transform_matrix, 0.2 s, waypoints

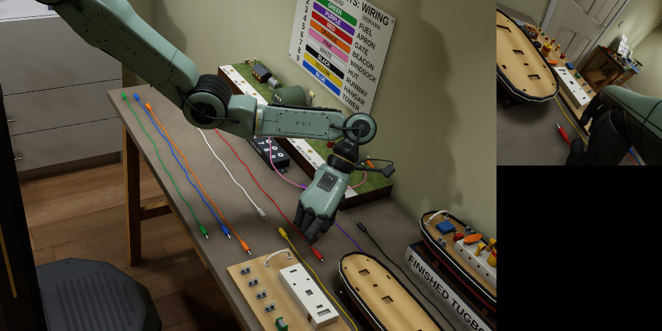R 526 -445 48, -4 -2 -100, -89 -45 4, 14, tips 22 33 129, 23 79 130, 8 52 89, -14 48 80. Base. Camera -91 -1141 916, 41 69 -60, 89 -44 10
matrix: 0.453 -0.891 -0.041 0.526 -0.892 -0.453 -0.017 -0.445 -0.004 0.044 -0.999 0.048; gripper: 0.014; thumb: 0.022 0.033 0.129; index: 0.023 0.079 0.130; middle: 0.008 0.052 0.089; ring: -0.014 0.048 0.080
base: 0.000 0.000 0.000

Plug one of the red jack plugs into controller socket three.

matrix: 0.425 -0.904 -0.041 0.525 -0.905 -0.424 -0.022 -0.446 0.002 0.046 -0.999 0.046; thumb: 0.023 0.032 0.129; index: 0.023 0.080 0.131; middle: 0.008 0.053 0.089
